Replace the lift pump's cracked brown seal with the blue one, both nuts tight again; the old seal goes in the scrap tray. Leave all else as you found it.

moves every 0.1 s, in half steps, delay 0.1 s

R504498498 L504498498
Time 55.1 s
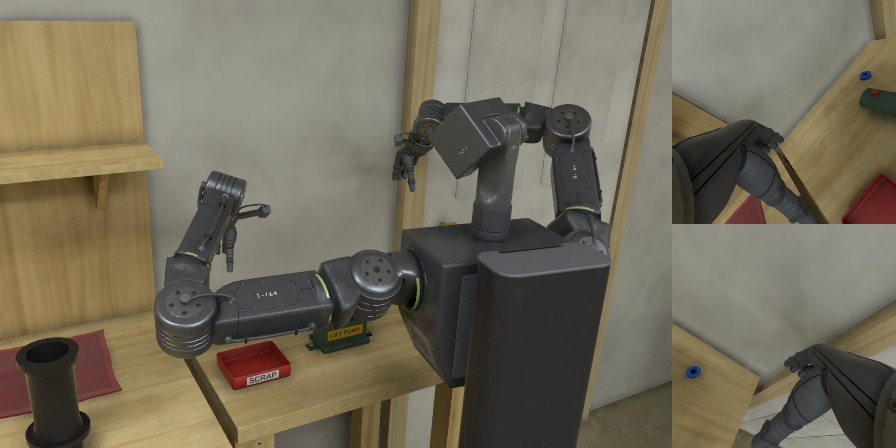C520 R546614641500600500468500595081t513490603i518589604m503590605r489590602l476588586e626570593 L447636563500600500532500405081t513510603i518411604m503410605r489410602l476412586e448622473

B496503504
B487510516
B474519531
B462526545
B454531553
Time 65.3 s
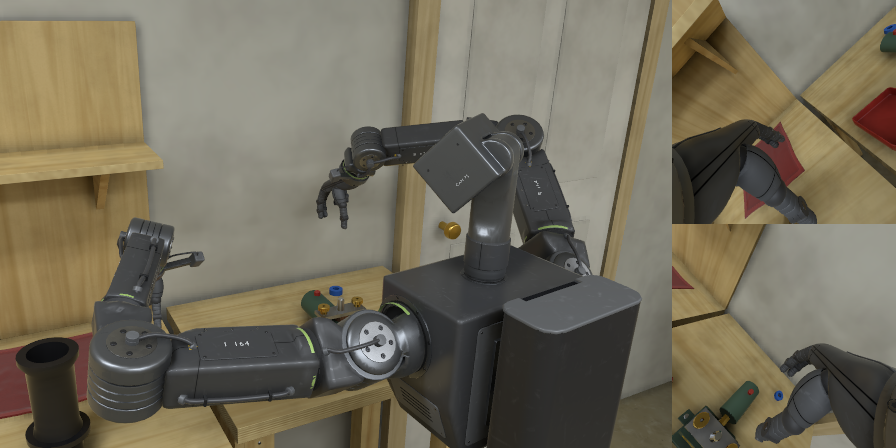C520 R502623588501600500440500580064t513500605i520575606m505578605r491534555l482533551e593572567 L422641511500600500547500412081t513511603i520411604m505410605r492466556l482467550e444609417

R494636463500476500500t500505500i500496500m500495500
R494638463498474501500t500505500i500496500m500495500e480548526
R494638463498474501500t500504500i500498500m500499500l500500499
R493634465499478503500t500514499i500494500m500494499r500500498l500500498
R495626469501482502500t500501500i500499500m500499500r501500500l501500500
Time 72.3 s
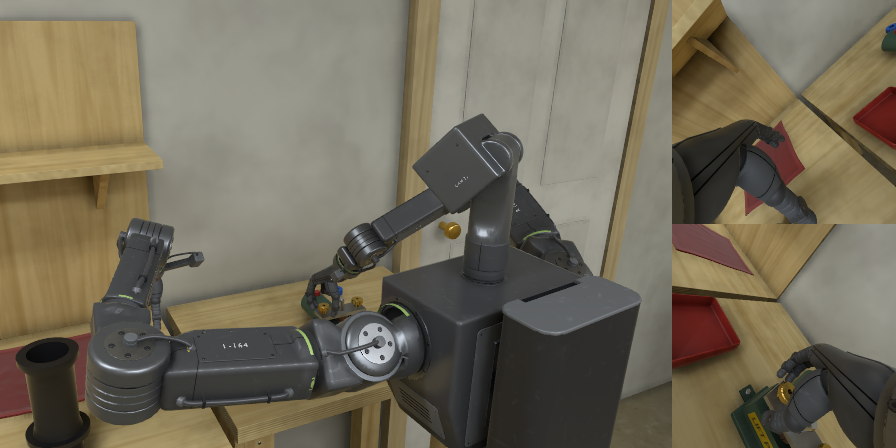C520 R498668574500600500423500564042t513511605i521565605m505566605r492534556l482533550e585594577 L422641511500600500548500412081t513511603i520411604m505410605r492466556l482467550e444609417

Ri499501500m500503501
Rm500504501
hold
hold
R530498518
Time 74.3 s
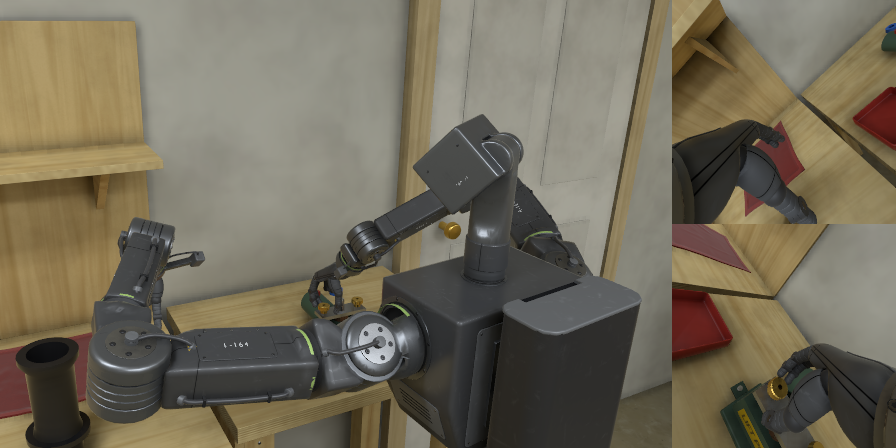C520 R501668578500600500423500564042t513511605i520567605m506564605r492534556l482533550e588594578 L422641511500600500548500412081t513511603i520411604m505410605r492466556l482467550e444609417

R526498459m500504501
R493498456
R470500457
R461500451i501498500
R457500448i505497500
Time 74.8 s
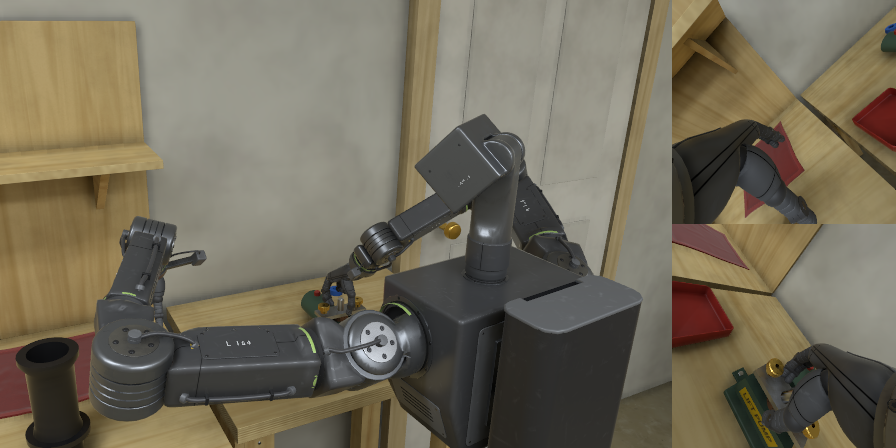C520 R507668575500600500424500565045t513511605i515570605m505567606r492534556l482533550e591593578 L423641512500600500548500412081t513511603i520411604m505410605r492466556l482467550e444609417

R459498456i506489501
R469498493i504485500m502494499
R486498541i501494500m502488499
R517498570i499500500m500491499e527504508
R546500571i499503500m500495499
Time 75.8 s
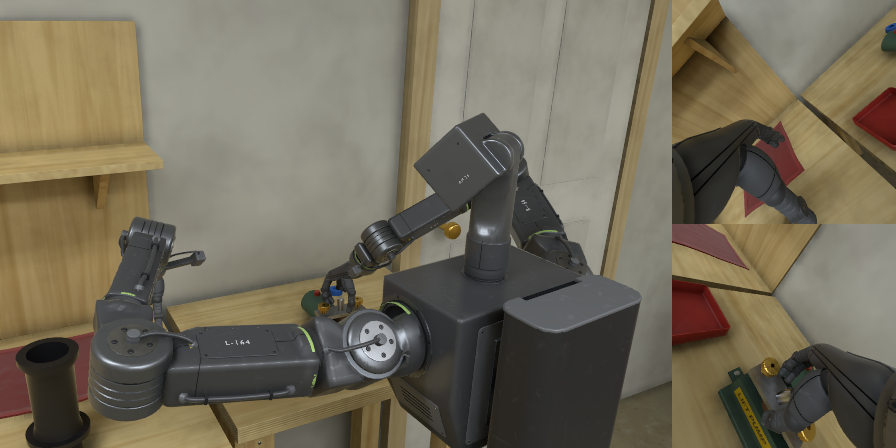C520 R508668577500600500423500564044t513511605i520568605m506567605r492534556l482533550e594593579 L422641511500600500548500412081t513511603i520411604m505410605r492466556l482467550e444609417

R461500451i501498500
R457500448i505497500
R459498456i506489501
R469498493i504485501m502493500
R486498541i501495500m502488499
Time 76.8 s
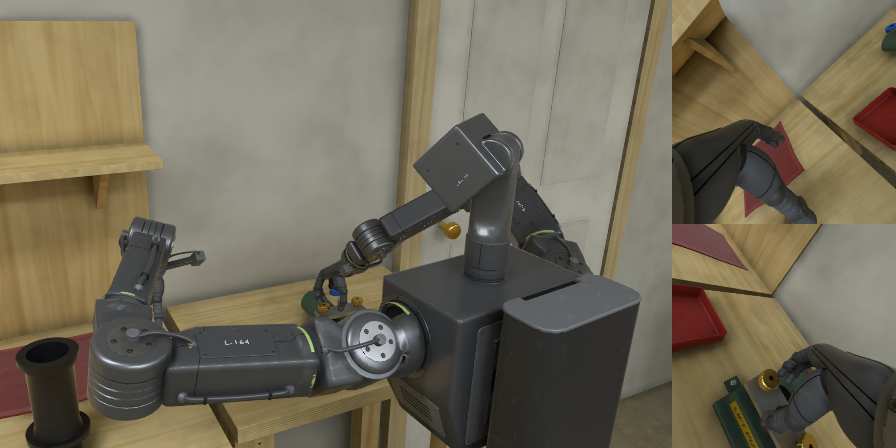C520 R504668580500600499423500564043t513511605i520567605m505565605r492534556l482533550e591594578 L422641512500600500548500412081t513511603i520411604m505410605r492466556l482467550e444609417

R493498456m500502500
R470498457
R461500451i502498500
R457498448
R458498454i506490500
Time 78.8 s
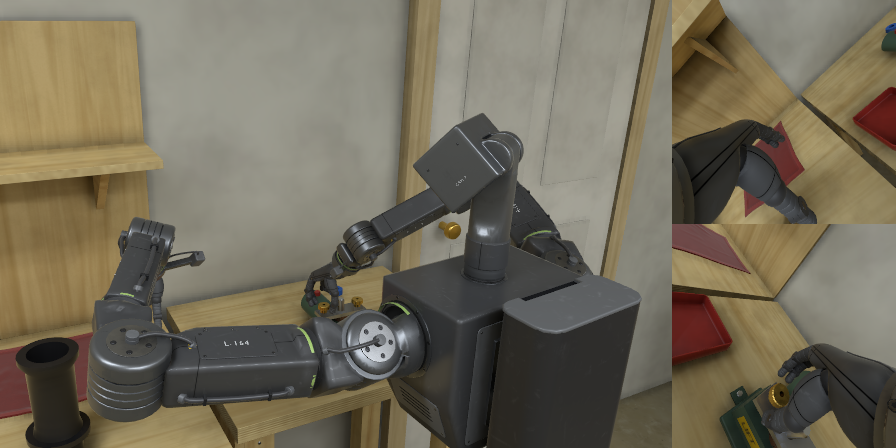C520 R498668576500600500423500564044t513511605i520567605m505568605r492534556l482533550e585595578 L422641511500600500548500412081t513511603i520411604m505410605r492466556l482467550e444609417

R553498528e550492505
R568498514
R561496486
R527498465
R492498459
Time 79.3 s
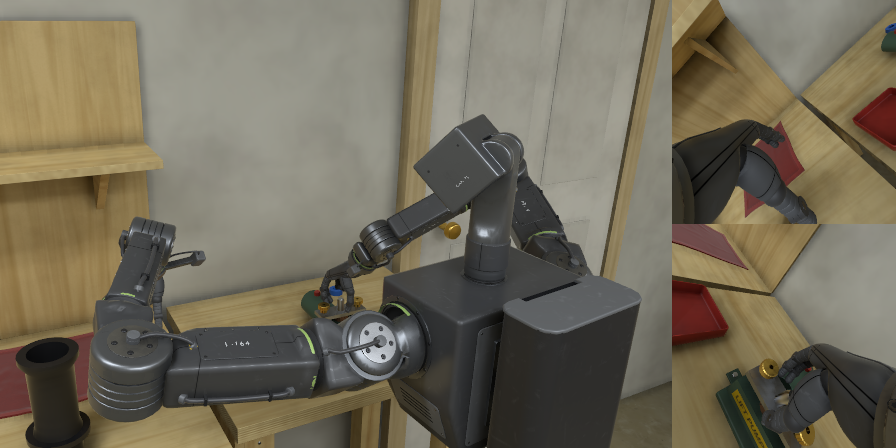C520 R507668579500600500423500564044t513511605i520567605m505568605r492534556l482533550e593594579 L422641511500600500548500412081t513511603i520411604m505410605r492466556l482467550e444609417

R470500457
R462500450
R461498451
R463498460i504490501
R471498497i502488501m503492500
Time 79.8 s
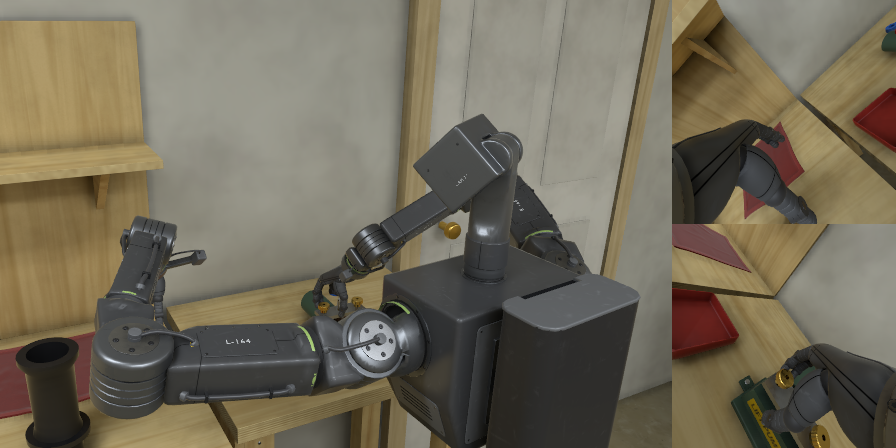C520 R502668571500600500424500565052t513511605i519573605m502578606r492534556l482533550e588593577 L422641512500600499548499412081t513511603i520411604m505410605r492466556l482467550e444610417

R484500542i501496500m502487499
R517500570i500500499m501490499
R546500571i500502500
R560500532m500501500e557496509
R553498490i500501500
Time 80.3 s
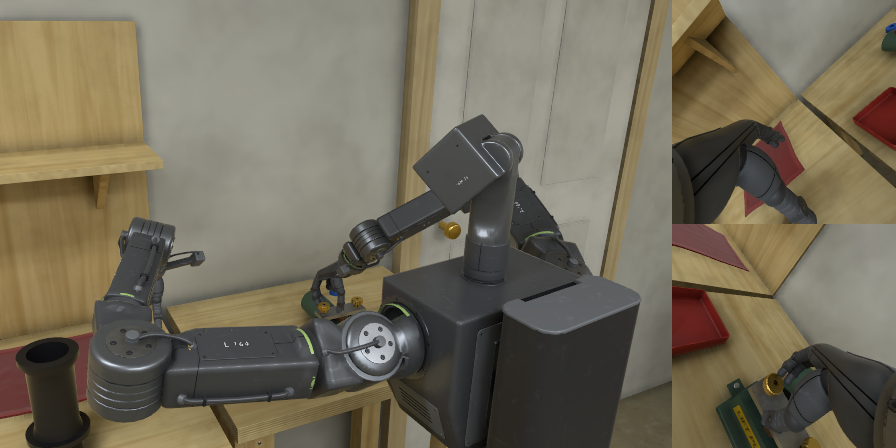C520 R503668579500600499423500564042t513511605i520567605m506564605r492534556l482533550e589595578 L422641512500600500548500412081t513511603i520411604m505410605r492466556l482467550e444609417

R523498463m499504501
R491498457
R470498457m500501500
R461500452i501499500
R457498448
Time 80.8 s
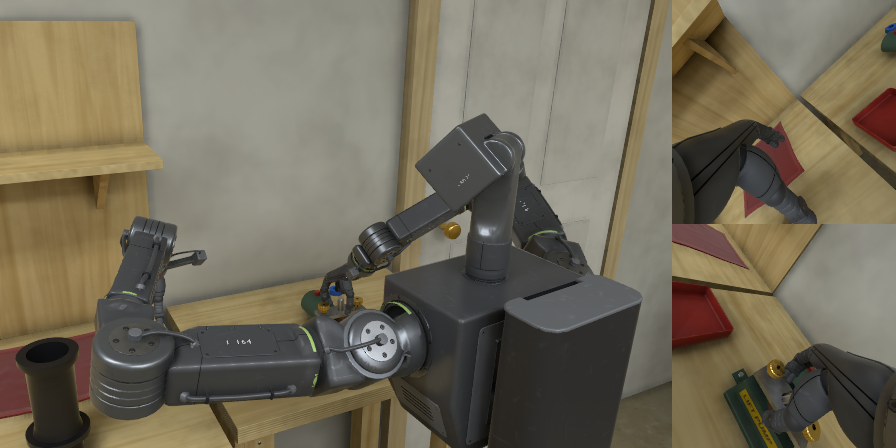C520 R506668575500600500424500565045t513511605i514569605m505568605r492534556l482533550e591593578 L423641512500600500548500412081t513511603i520411604m505410605r492466556l482467550e444609417

R453496454i507498501
R453496484m501499500
R467498524i508487501
R512498557m502492500
R551498566i500499500
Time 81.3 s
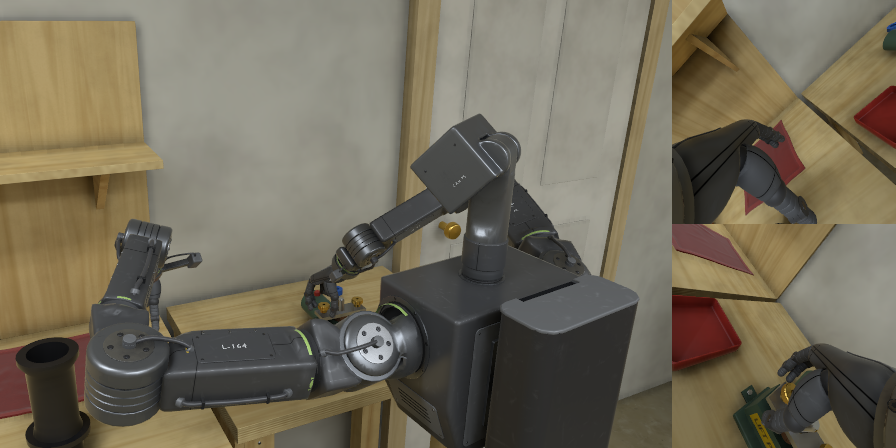C520 R498668573501600500423500564044t513511605i521567606m504568605r492534556l482533550e584594577 L421641510501600500548500412081t513511603i520411604m505410605r492466556l482467550e444610416

R564500536i499501500m501500500e557496509
R553500497
R518498466
R487498457i500501500
R468498456
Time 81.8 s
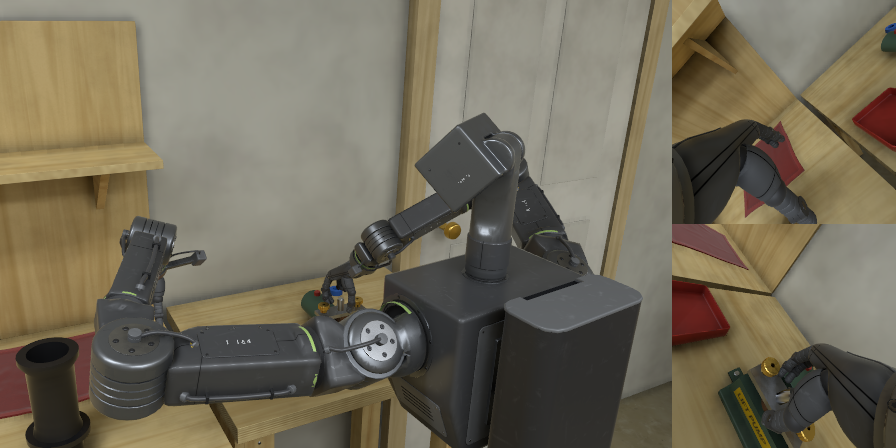C520 R507668577500600500423500564044t513511605i519567606m505568605r492534556l482533550e593594579 L422641511500600500548500412081t513511603i520411604m505410605r492466556l482467550e444609417

R461500452i502500500
R458498450i504500500
R455498454i507499500
R468498490i506490500
R489498531500500500500t500503500i503502500m502500499
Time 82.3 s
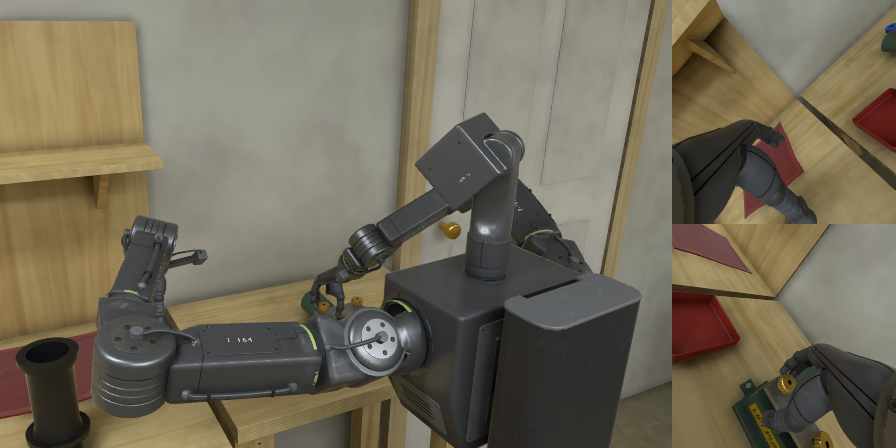C520 R500668571500600500424500565049t513511605i519570605m504574606r492534556l482533550e585593577 L422641512500600500548500412081t513511603i520411604m505410605r492466556l482467550e444609417

R505498552501522502500t500505500i500507500
R510502540501540502500
R505502518500540500500t500504500m500502500
Ri499496500m500497500
Rt501511498i499491500m500492499r500500498l501500498
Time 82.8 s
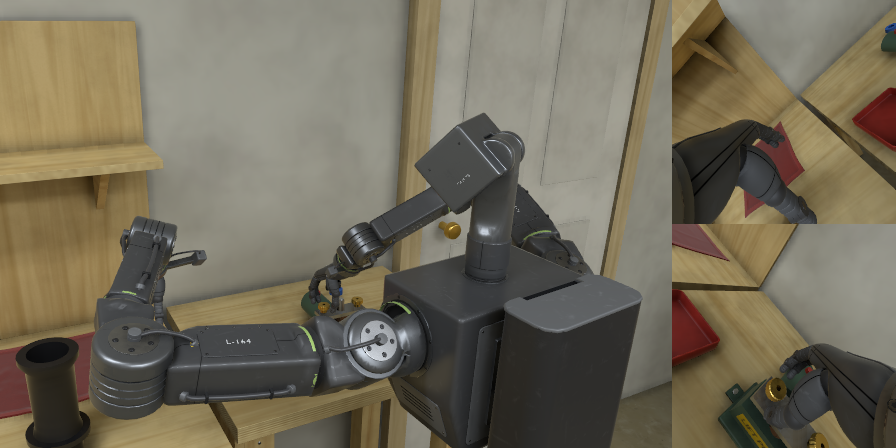C520 R500668577500600500436500577047t513516605i520575605m505575605r492534556l482533550e583595577 L422641512500600500548500412081t513511603i520411604m505410605r492466556l482467550e444609417

Rt500501500i500495500m500495500r499500500l501500500
Ri500495500m500495500r500500501
Ri501495500m500496501r500500501l500500501
Rm500496500
Ri500495500m500495500
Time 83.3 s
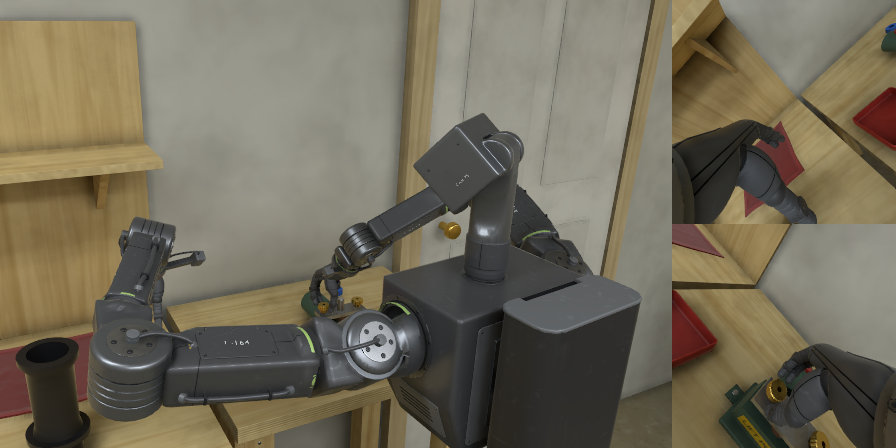C520 R500668577500600500438500578035t513518605i520565605m505566605r492534556l482533550e582595577 L422641511500600500548500412081t513511603i520411604m505410605r492466556l482467550e444609417

Rt500507499l500500499
Rt501518495i499492498m500492498r500500498l500500498
Rt500502500i500498500m500499500r500501500l501500500
Rt500494501i500501501r500500501l500500501
R500498500501498502500t500495501m500497501r500500501
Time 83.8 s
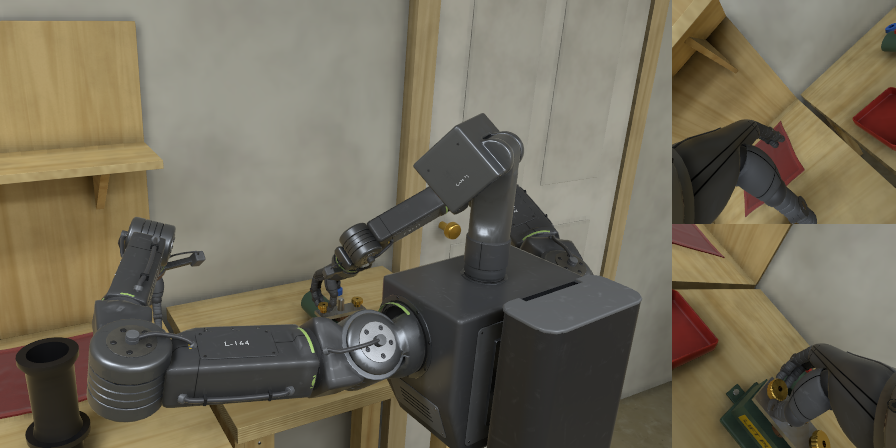C520 R500668577500600500438500578025t513523604i520560605m505560604r492534555l482533550e582595577 L422641511500600500548500412081t513511603i520411604m505410605r492466556l482467550e444609417

R499498498500496500500i500501500
R500498496500494500500
Rm500495500
hold
Rt500504500i500498500m500499500
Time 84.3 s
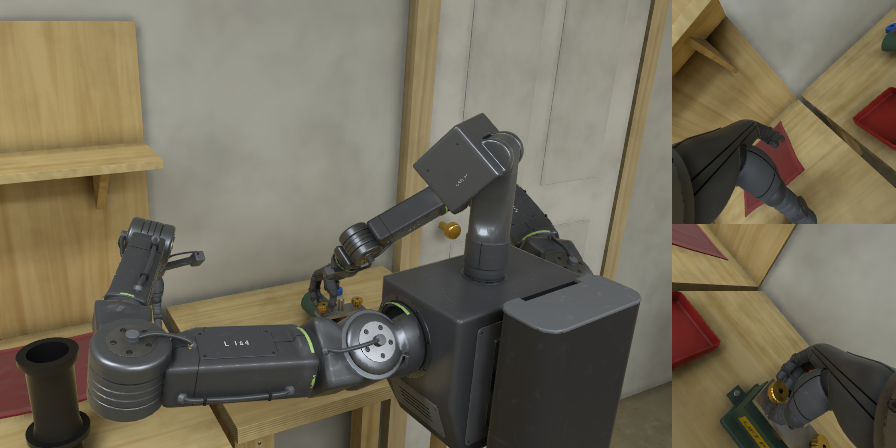C520 R499668576500600500436500577027t513519604i520561605m505556605r492534556l482533550e582594577 L422641511500600500548500412081t513511603i520411604m505410605r492466556l482467550e444609417

R502498499500498500500t501515497i499493499m500495498r500500498l500500498e501492497
R502496499500492500500t502524492i499489497m500490495l501500498
R502494499501488502500r500500497
R502494499501486502500t501516495i500493498m500490496l501500498
R502494499500486500500t501518494i499492498m499489496r500500498
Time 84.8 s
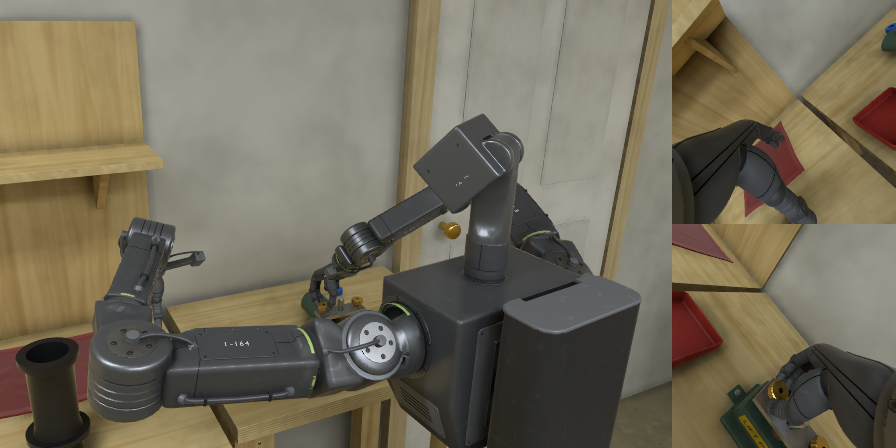C520 R499668576500600500433500574019t514524604i519556604m505555605r492534553l482533548e583594577 L422641511500600500548500412081t513511603i520411604m505410605r492466556l482467550e444609417

R502492499500488500500t500521492i499491498m499488495r500500498l500500498
R502492499t501524491i499490498m499487495r500500498l500500498
Rt500517495i499494499m500491497r500500498
R503490501t500516495r500500498l500500498
R503482501i499493498r500500498
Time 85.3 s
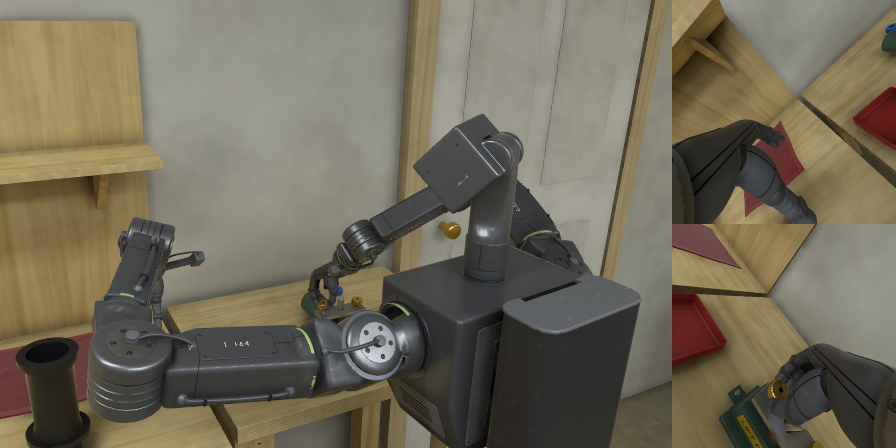C520 R499667576500600500428500569018t514524604i520556605m504554605r492533550l482533546e584593577 L422641511500600500548500412081t513511603i520411604m505410605r492466556l482467550e444609417

R504480498m500490496r500501498l500501498
R504486498
hold
hold
Rr499501499l500501499
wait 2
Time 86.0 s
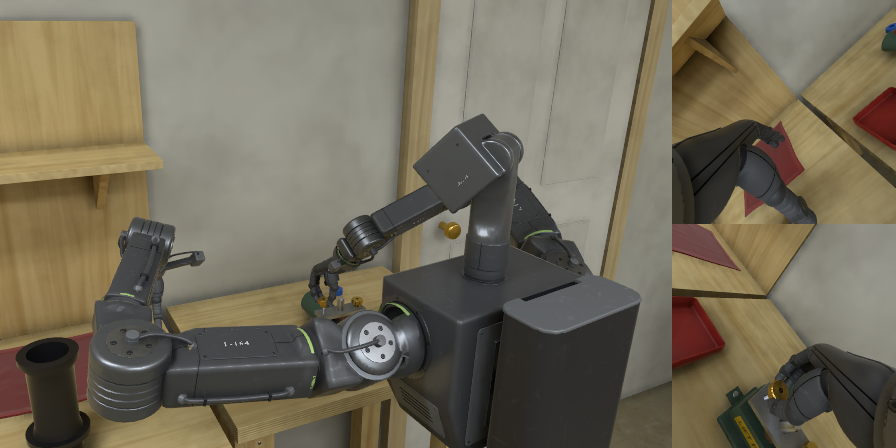C520 R499665576500600500428500569018t513524604i520556605m505554605r491535547l482535543e585592577 L422641511500600500548500412081t513511603i520411604m505410605r492466556l482467550e444609417

hold
hold
R502496499
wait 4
R518498484500504500500
R534502466500510500500
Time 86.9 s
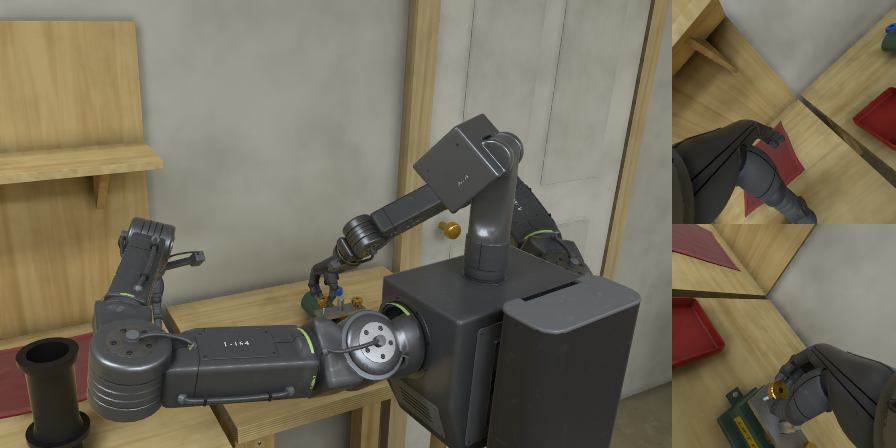C520 R499664576500600500428500570018t513524604i520556605m505554605r491535547l482535543e585592577 L422641511500600500548500412081t513511603i520411604m505410605r492466556l482467550e444609417

R554518444500520500500
R567540429500528500500
R570568427500532500500t501518494i499492498m500489495r500501500
R562590433500534500500t501521492i498490497m500488494
R546602451500530500500t501523491i498489496m500486494
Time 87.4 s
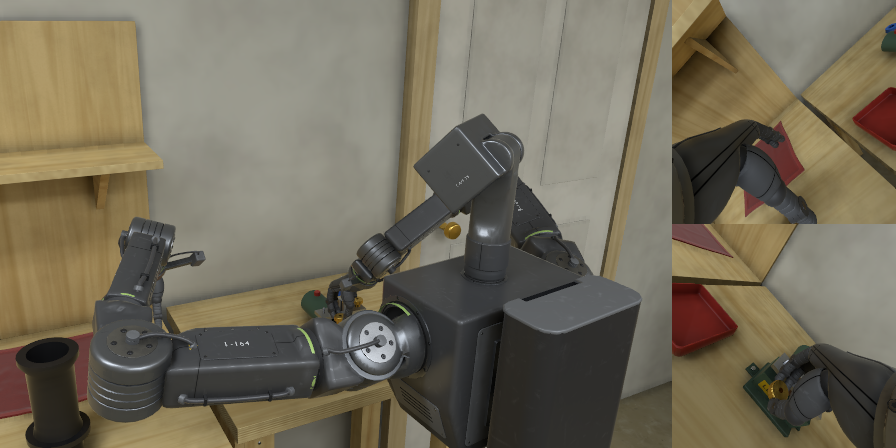C520 R510671565500600500440500580018t513524604i520556605m505554605r491536547l482535543e586593577 L422641511500600500548500412081t513511603i520411604m505410605r492466556l482467550e444609417

R532600467498526501500t501520493i499491497m500489495e444550498
R519580481t500516495i499494498m500491496e451532492
R511556490500510500500t501517494i499493498m500490496e461514491
R504530495t501520493i499492498m500489496e477506494
Rt501518494i499493498m500490496
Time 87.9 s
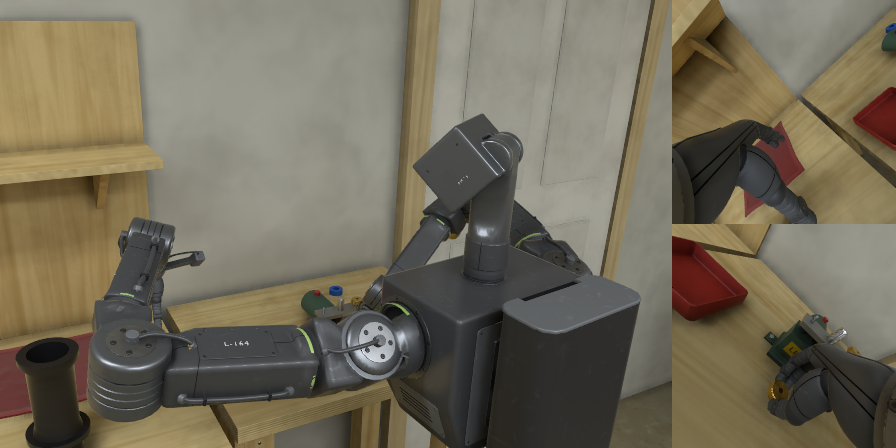C520 R515688559500600500452500588018t513524604i520556605m505554605r491536547l482535543e576601577 L422641511500600500548500412081t513511603i520411604m505410605r492466556l482467550e444609417

R503504501500500500500t501516495
Rm499490496
hold
hold
R502498499500496500500t500508498i499497499m500495498
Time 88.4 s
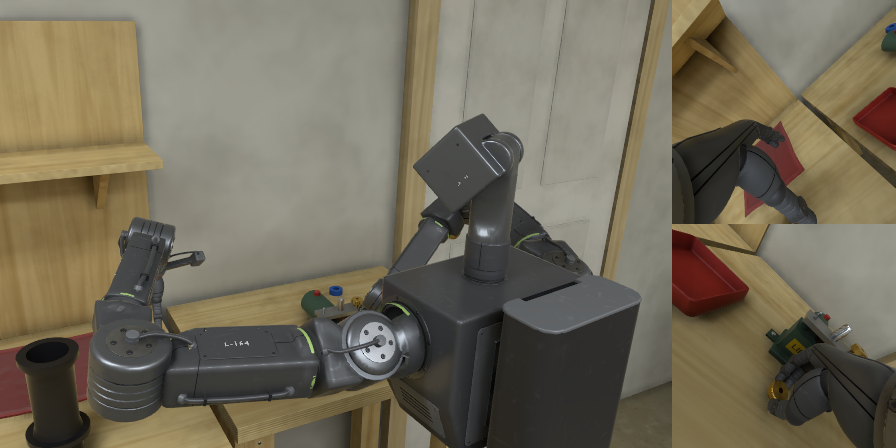C520 R515690559500600500452500588019t513524604i520556605m505554605r491536547l482535543e575602577 L422641511500600500548500412081t513511603i520411604m505410605r492466556l482467550e444609417

Rt500499500i501500500m501500500
R502498499500496500500i500501500m501501500
R504494498t500499500i500502500m500502500
R504476500t500499500i500503500m500502500
R504450503500502500500t500498500i500503500m500503500
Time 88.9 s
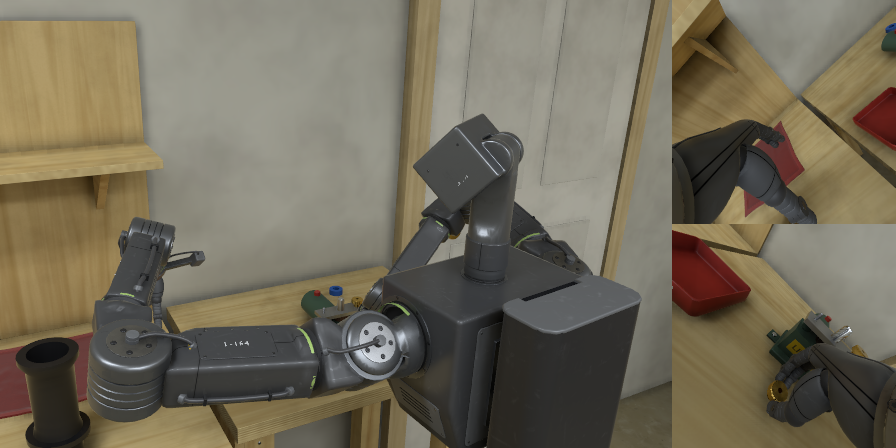C520 R515689559500600500451500587023t513522604i520558605m506557606r491536547l482535543e575602577 L422641511500600500548500412081t513511603i520411604m505410605r492466556l482467550e444609417

R504418512500510500500t500492500i500508501m500509500r500500501l500499503
R505394522500520500500t500490500i500509501m500510500r500498505e528420481
R507382539500528500500i500506500r500499504l501498505e535402472
R509380552500530500500l500500503e543408470
R511386569500532500500r500500502l500500502e550424474
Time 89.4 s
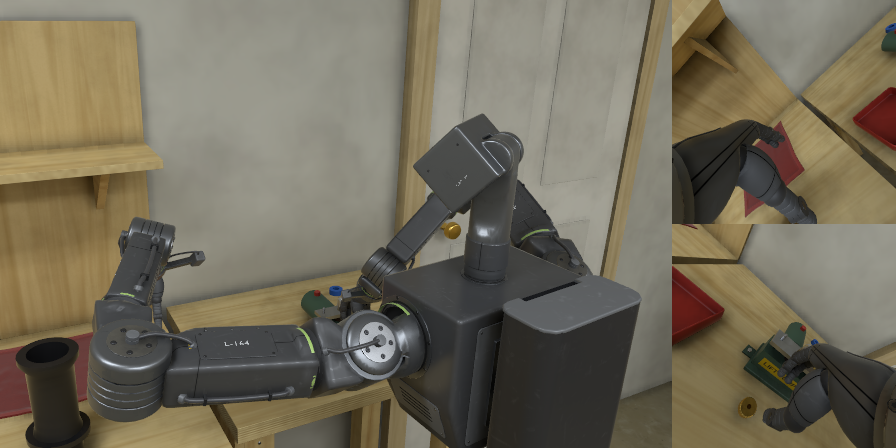C520 R515671564500600500460500592042t513512604i520567605m506567606r491535551l482533547e580590574 L422641511500600500548500412081t513511603i520411604m505410605r492466556l482467550e444609417

R513398581500532500500l500500501e545434474
R515430596500532500500r500500502l500500501e534456482
R516470603500530500500r500500502l500500501e518486495
R512524584500526500500e497518511
R509566556500520500500l501500501e479542520
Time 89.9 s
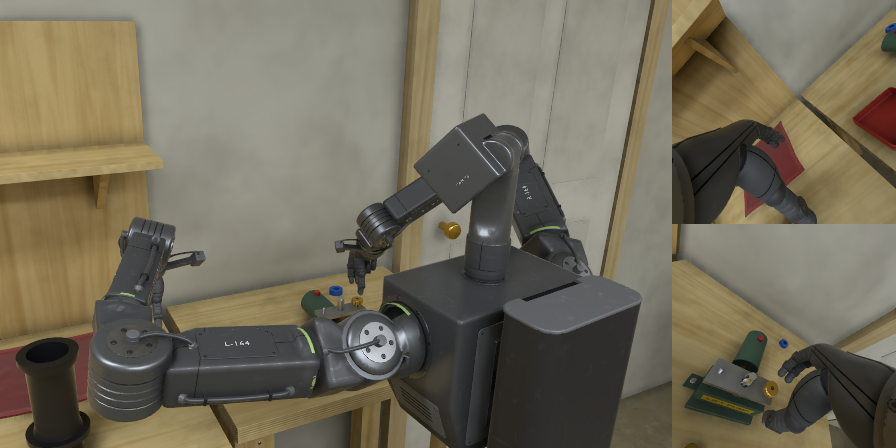C520 R517656581500600499481501598044t513511604i520567605m506567606r491535554l481534549e589578570 L422641511500600500548500412081t513511603i520411604m505410605r492466556l482467550e444609417

R506578529r500500501e475554525
R503566510503506501500
R503540501r500499501
Rl500499501
hold
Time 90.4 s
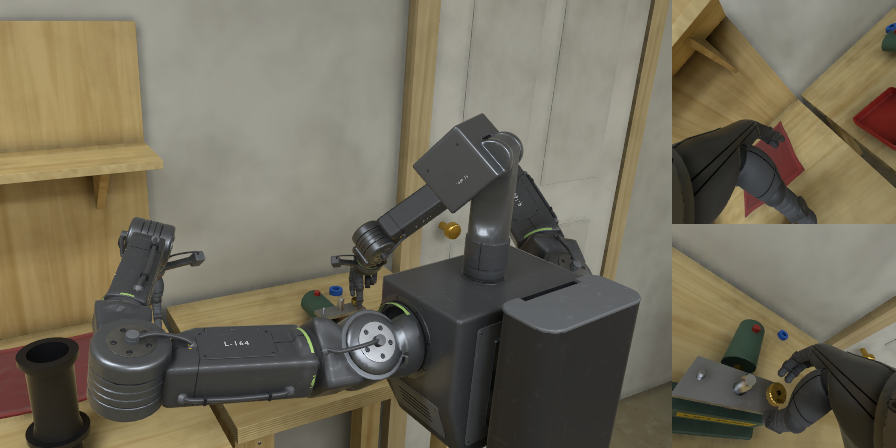C520 R518668587500600500489500599044t513511604i520567605m506568606r491534555l482533549e586585574 L422641511500600500548500412081t513511603i520411604m505410605r492466556l482467550e444609417

hold
hold
R530498498
R553498490
R552498470
R529498453
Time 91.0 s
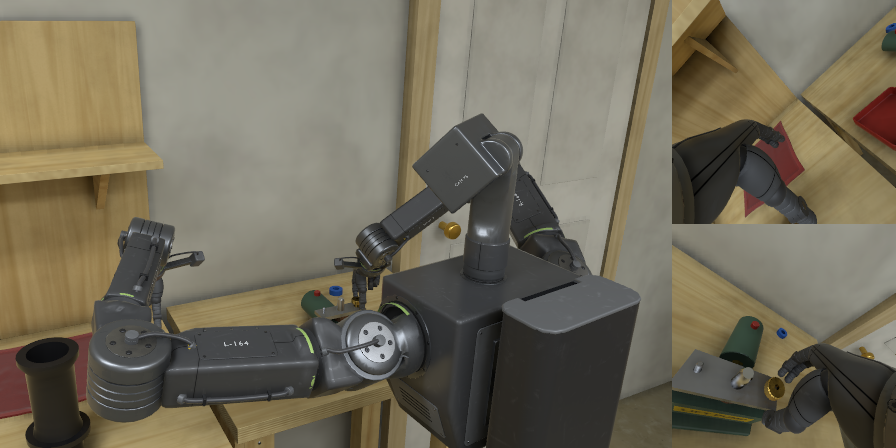C520 R521669586500600500488500599044t513511604i520567605m506568606r491534556l482533550e588585574 L422641511500600500548500412081t513511603i520411604m505410605r492466556l482467550e444609417

R494498458
R466498475
R449500489
R439498491i502498500
R435498493
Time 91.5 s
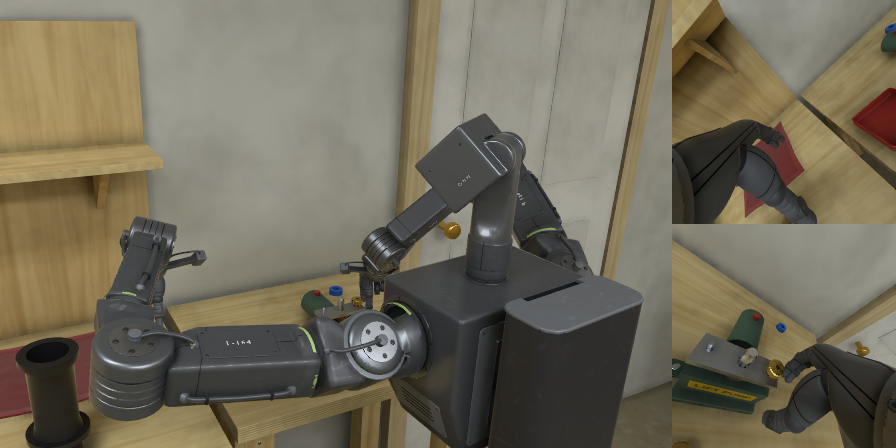C520 R522669581500600500490500600046t513511604i515572605m505568606r491534556l482533550e586585574 L423641512500600500548500412081t513511603i520411604m505410605r492466556l482467550e444609417

R448498496i503487501
R482498518i502489500m502491499
R525498543i501497500m501488498
R564498543i500501500
R583500520m500496499
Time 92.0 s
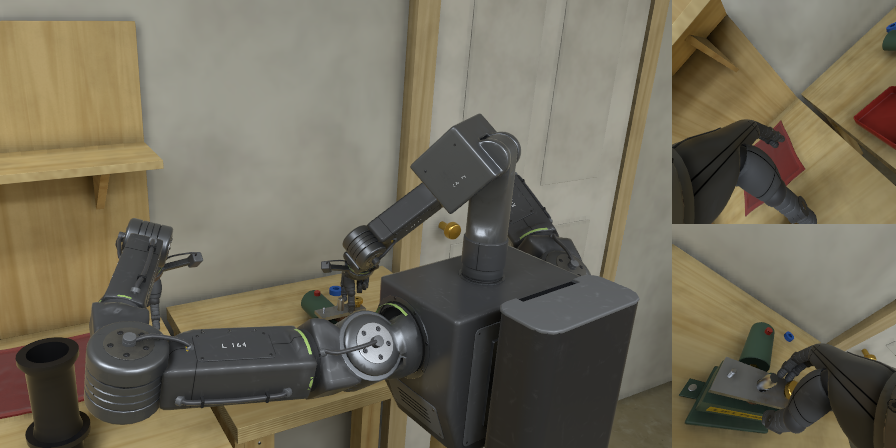C520 R514669583500600500489500599043t513511604i520565605m506568605r491534556l482533550e582586573 L421641510500600500548500412081t513511603i520411604m505410605r492466556l482467550e444609417

R564500480i500502500m500501500e541486501
R532498454m500503501
R493498456
R465498473
R449500489
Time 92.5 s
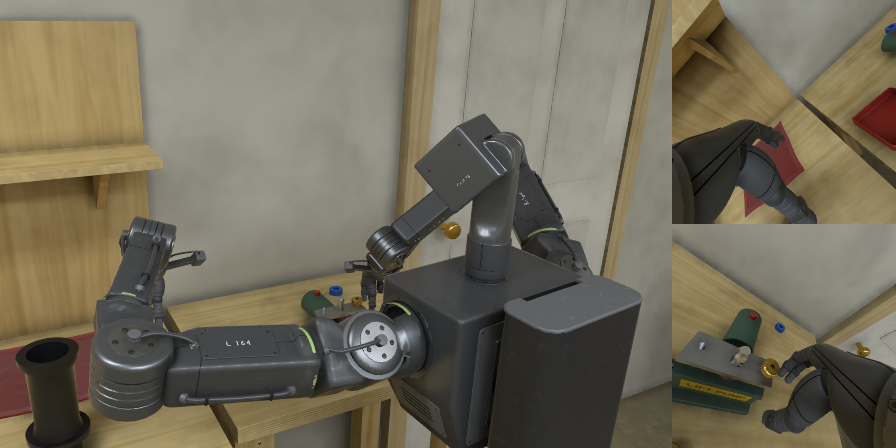C520 R524669581499600501488499599044t513511604i520568605m506567605r491534556l482533550e589584574 L422641511500600500548500412081t513511603i520411604m505410605r492466556l482467550e444609417

R439498491i502497500
R437498492i504493500
R448498496i503486501
R482498518i502488500m502490499
R523498544i501498500m501488499
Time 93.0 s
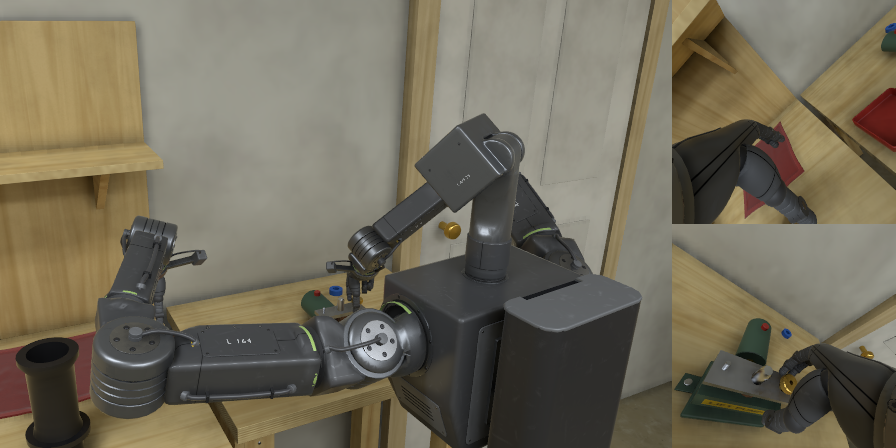C520 R515669581500600500489500599049t513511604i520568605m505577606r491534556l482533550e581586573 L422641512500600500548500412081t513511603i520411604m505410605r492466556l482467550e444609417

R564498543i500502500m500493499
R583500520
R564500480m499501500
R532498454i500501500e508486494
R493498456m500503501
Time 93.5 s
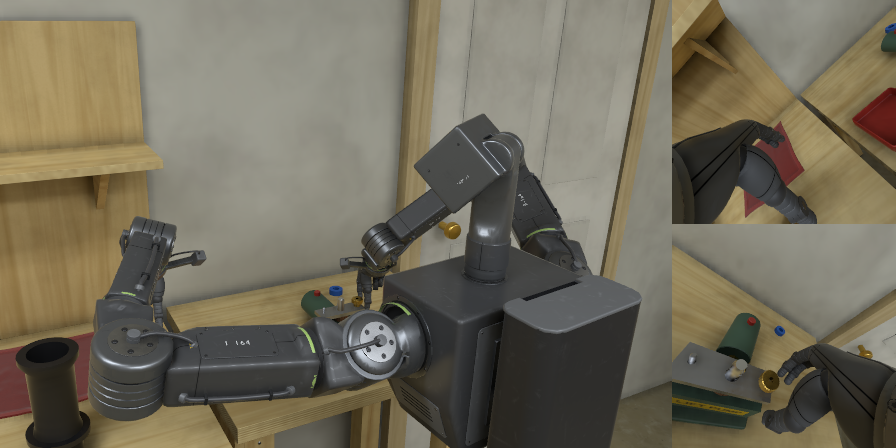C520 R522669586499600500488500599042t513511604i520567605m506564605r491534556l482533550e591586575 L422641511500600500548500412081t513511603i520411604m505410605r492466556l482467550e444609417

R465498473
R451500488m500501500
R439498491i502497500
R437498492i504493500
R448498496i503486501
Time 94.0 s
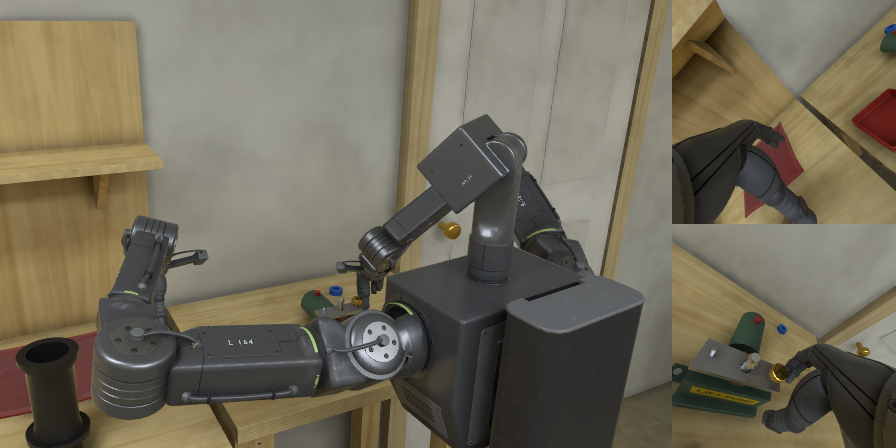C520 R520669581500600500490500600050t513511604i517579605m504569605r491534556l482533550e584585573 L423641512500600500548500412081t513511603i520411604m505410605r492466556l482467550e444609417

R482498518i502488500m502491499
R522498542i501497500m502488499
R564498543i500502500m501492499
R583500520
R565500482m500501500
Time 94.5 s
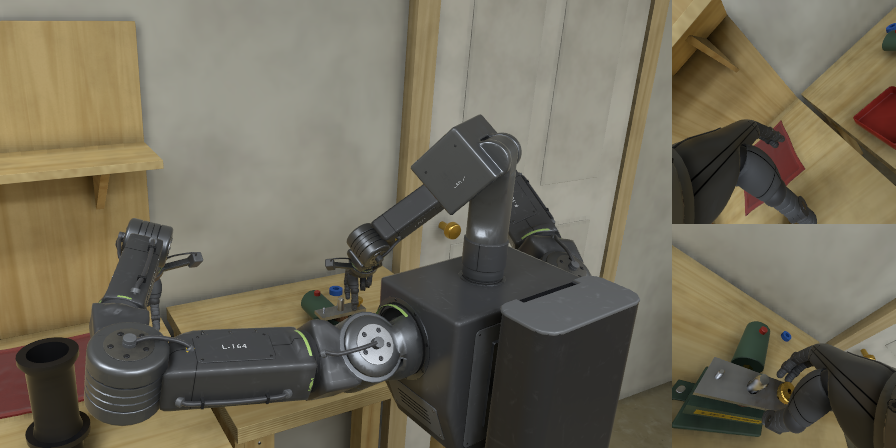C520 R517668585500600500488500599042t513511604i520565605m506566605r491534556l482533550e585586574 L422641511500600500548500412081t513511603i520411604m505410605r492466556l482467550e444609417

R532500454e507486496
R493498456m499503501
R465498473
R449500489
R439500491
